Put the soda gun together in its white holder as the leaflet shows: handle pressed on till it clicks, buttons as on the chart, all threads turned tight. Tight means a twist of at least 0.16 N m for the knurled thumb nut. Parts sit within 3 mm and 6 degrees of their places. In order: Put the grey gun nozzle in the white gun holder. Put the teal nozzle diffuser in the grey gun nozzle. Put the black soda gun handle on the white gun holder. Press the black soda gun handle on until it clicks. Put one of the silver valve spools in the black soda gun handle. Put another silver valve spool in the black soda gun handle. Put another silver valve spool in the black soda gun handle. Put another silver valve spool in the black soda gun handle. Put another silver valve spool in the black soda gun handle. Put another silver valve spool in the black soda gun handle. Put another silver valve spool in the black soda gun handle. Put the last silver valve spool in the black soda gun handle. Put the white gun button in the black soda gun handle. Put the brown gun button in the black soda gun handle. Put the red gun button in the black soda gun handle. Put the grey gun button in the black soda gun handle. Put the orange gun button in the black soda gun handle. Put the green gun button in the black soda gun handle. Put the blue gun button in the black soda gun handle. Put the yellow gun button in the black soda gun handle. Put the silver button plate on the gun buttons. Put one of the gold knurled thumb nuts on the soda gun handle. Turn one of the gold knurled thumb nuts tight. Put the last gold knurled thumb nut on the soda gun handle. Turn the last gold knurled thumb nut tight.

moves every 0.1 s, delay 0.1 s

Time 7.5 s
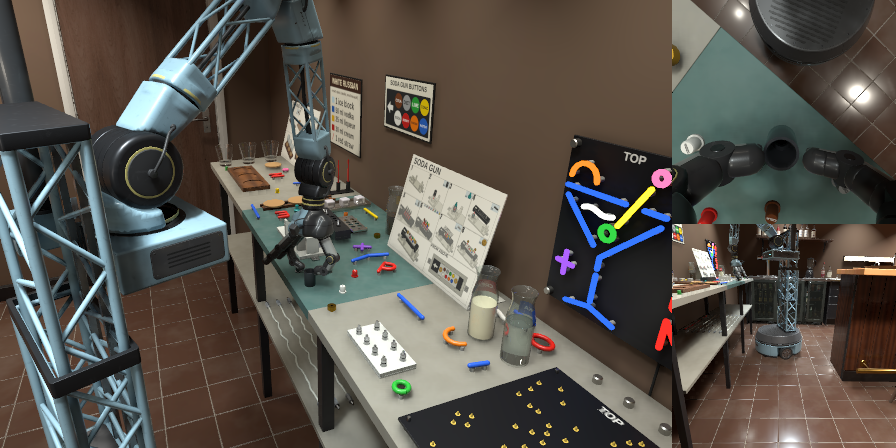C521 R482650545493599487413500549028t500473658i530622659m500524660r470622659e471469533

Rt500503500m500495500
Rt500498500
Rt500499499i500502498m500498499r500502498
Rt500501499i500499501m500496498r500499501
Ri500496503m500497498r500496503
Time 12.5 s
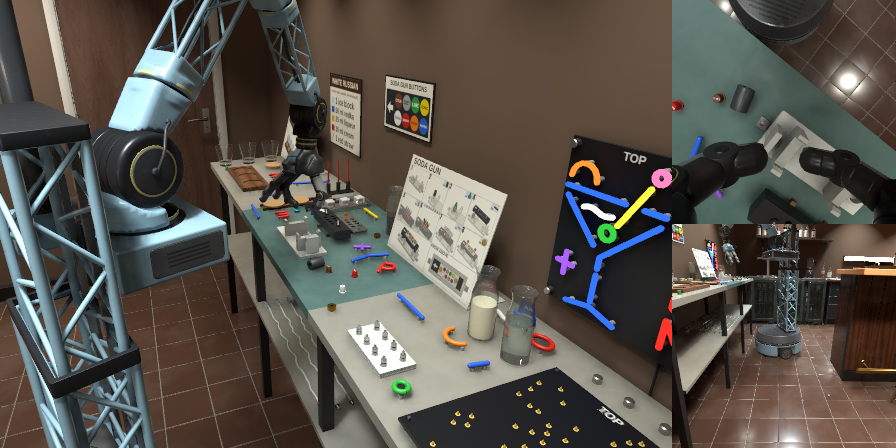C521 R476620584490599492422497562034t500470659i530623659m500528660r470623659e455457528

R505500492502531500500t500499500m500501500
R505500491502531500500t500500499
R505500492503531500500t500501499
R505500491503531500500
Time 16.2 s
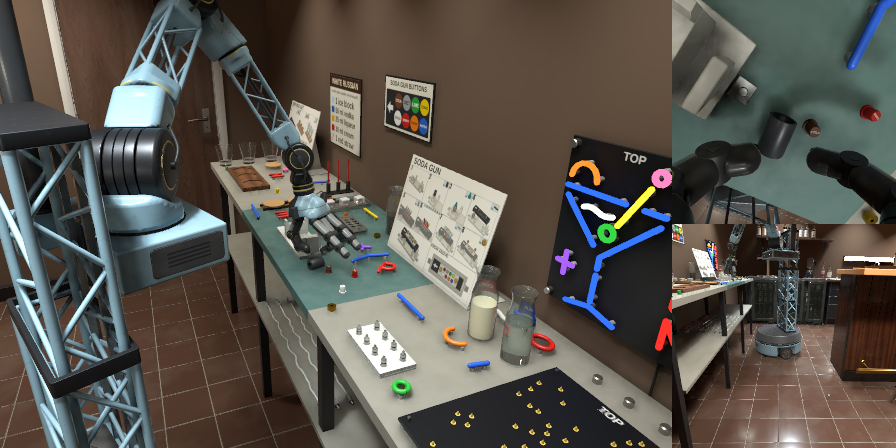C521 R486647569517598489583480447038t500468658i530625656m500530660r470625656e412482568

R500505499
R500506499
R499506499
R499506498
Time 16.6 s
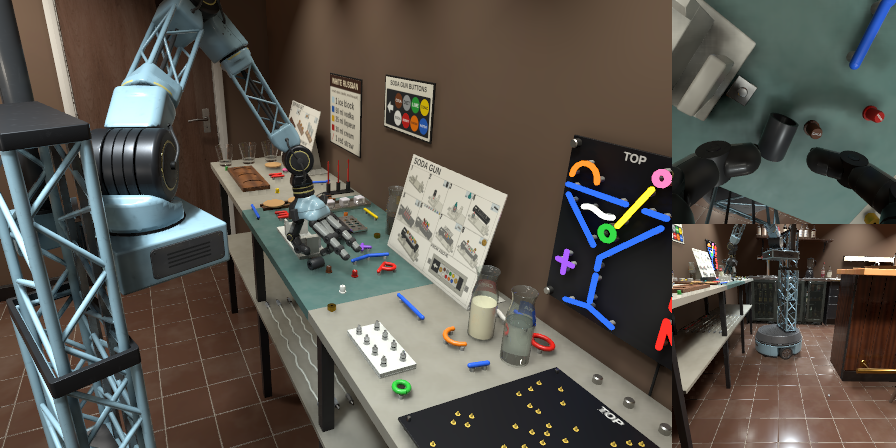C521 R486649568517598489583480447038t500468658i530625656m500530660r470625656e413484568

R500506498
R500506499
R500506499
R499506499
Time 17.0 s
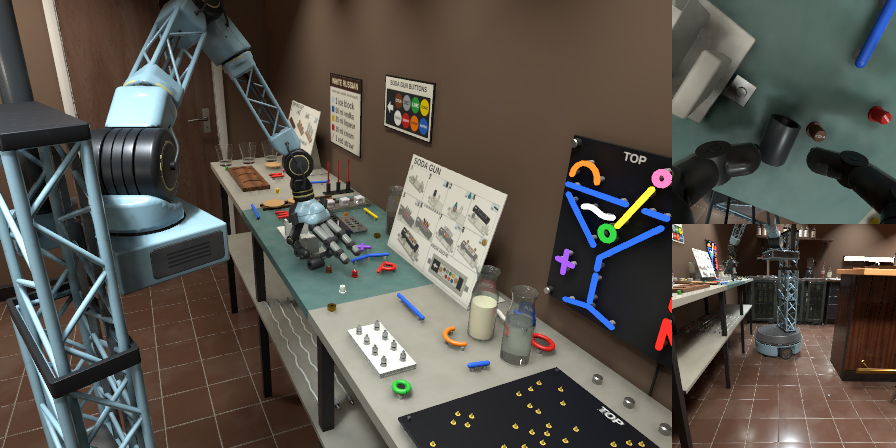C521 R485652568517598489583480447038t500468658i530625656m500530660r470625656e415485569

R500506499
R500505500
R501505500
R500505500
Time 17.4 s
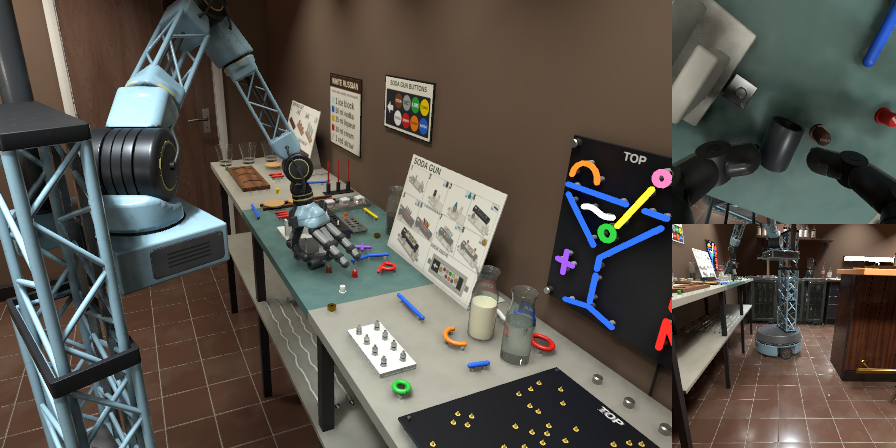C521 R485654568517598489583480447038t500468658i530625656m500530660r470625656e417486570

R500506500
R500505500
R500503500
hold
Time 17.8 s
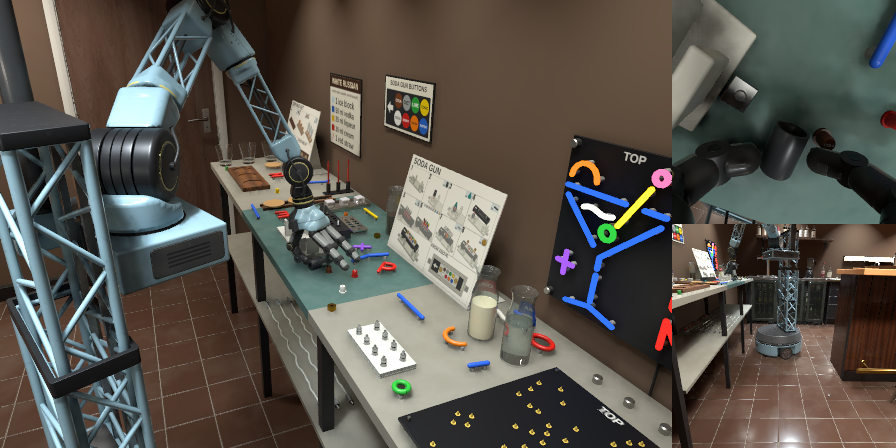C521 R485656568517598489583480447038t500468658i530625656m500530660r470625656e418487571

hold
Rt500501500
Rt500504500m500496500
Rt500505500m500495500
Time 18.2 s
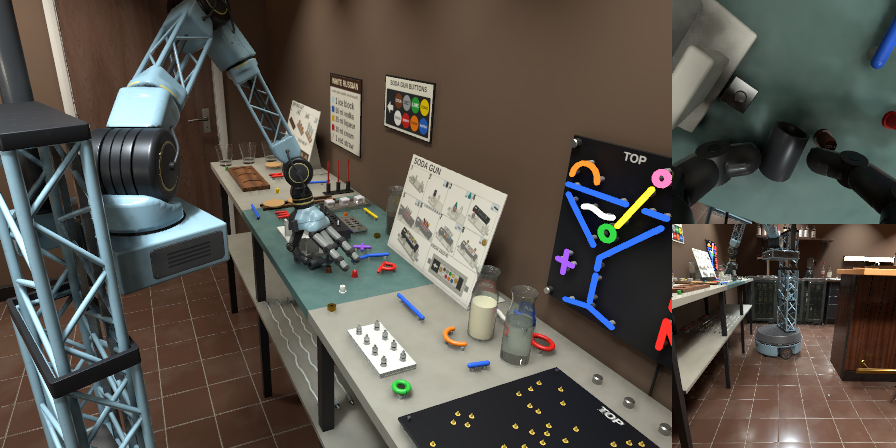C521 R485656568517598489583480447037t500469658i530625656m500529660r470625656e418487571

Rm500495500
Rt500503500m500495500
Rt500499500i500499501m500499500r500499501
Rt500500499i500496504m500496498r500496504
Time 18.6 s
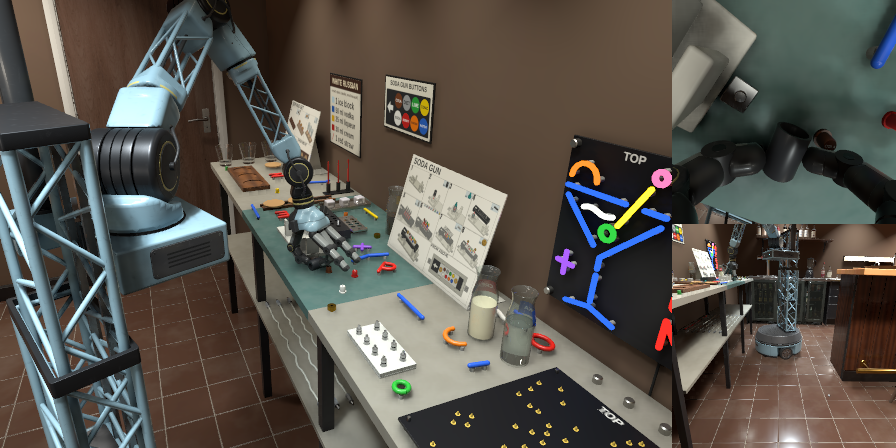C521 R485656568517598489583480447029t500472658i530625656m500525660r470625656e418487571

Rt500501498i500493506m500495497r500493506
Rt500502498i500493506r500493506
Rt500504499i500492506m500495499r500492506
Ri500492506r500492506
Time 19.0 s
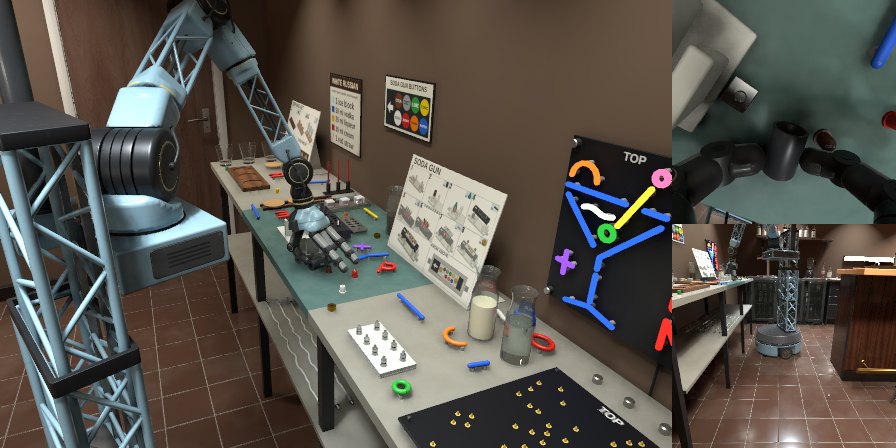C521 R485656568517598489583480447027t500472657i530618662m500523659r470618662e418487571

Ri500492506r500492506
Rt500504499i500492505m500495499r500492505
Ri500492505r500492505
R500495499i500492505r500492505
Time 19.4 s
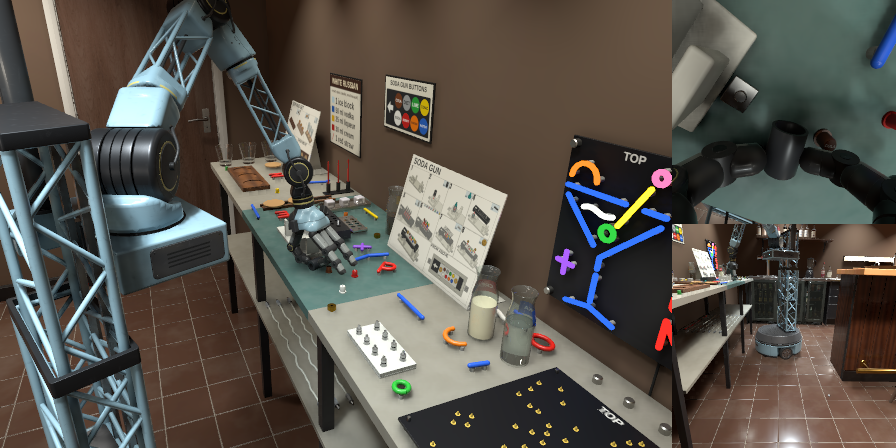C521 R485656568517598489583480447026t500473657i530608669m500523660r470608669e418487571

R500486499i500492505r500492505
R500478500t500504499m500495498
R500474500i500497501r500497501
R500481500t500504499i500499500m500495498r500499500
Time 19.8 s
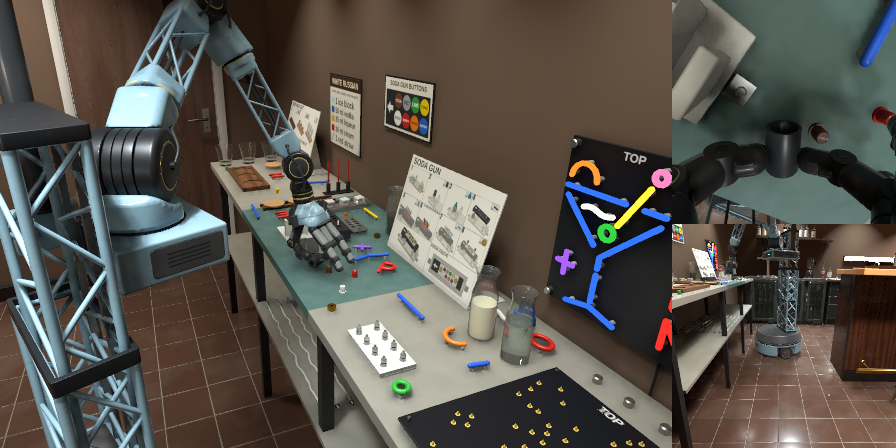C521 R485650568517598489583480447023t500474658i530600674m500521659r470600674e414482568

Ri500499500r500499500
R500499500i500497501r500497501
Rt500504498i500496501r500496502
hold
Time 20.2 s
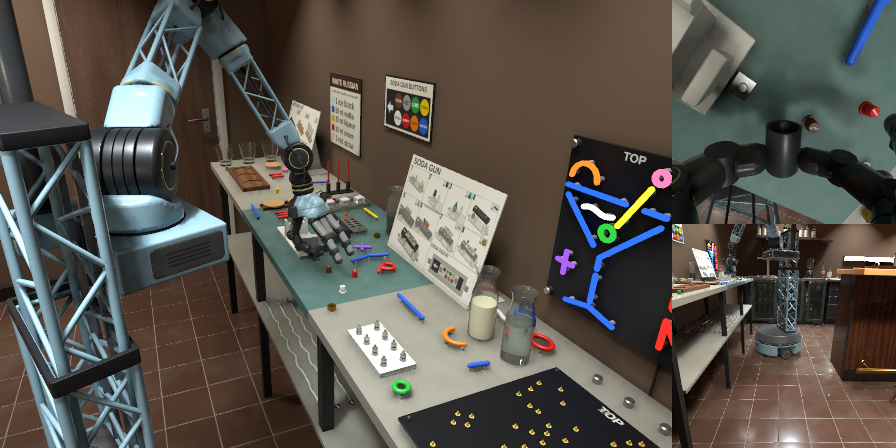C521 R485646568517598489583480447023t500475658i530597675m500521660r470598675e412481567

R499501494501504501500e504499500
R498503486502509503500e513496497
R497503481503512504500
R497503480504513504500
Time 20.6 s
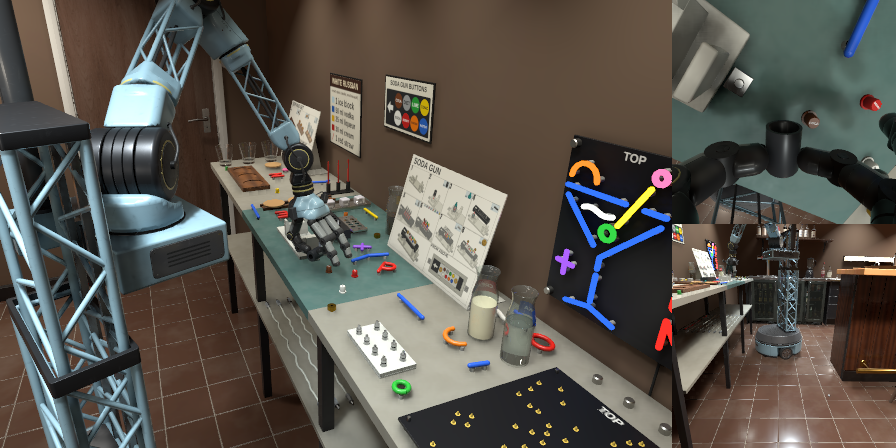C521 R485647564514598490578483440023t500475658i530595676m500521660r470595676e417480566

R497507482504513504500
R498512484503511504500
R499516490
R499516496501502501500
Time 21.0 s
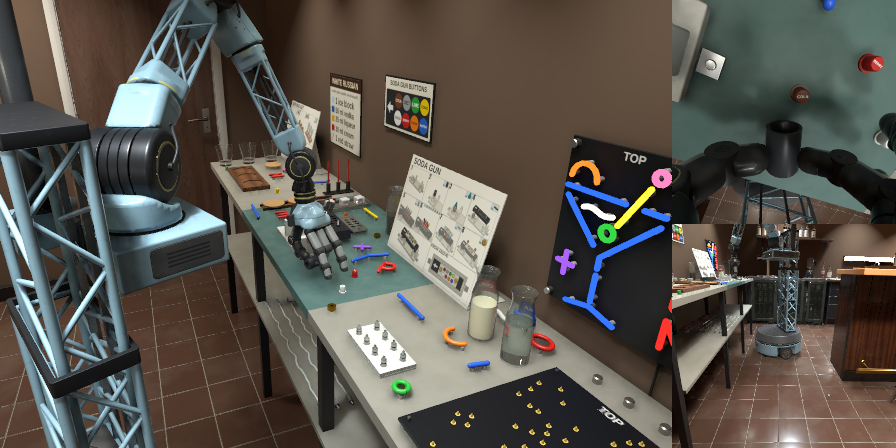C521 R483651557507599492568489428023t500475658i530595676m500521660r470595676e429479563

R499511499
hold
R500500500500500500500
hold
